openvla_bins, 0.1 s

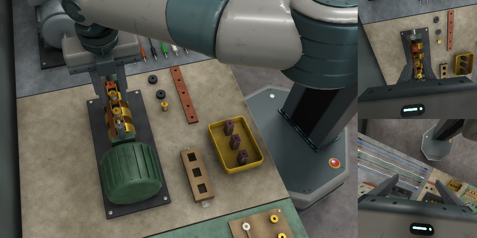R 53 -512 753, -1 53 85, 52 73 -45, 128. L -138 -47 744, -2 53 85, 96 -22 16, 32. Camera 763, 2 -53 -85

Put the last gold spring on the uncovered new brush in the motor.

128 128 128 128 128 128 255 128 122 119 128 128 128 63
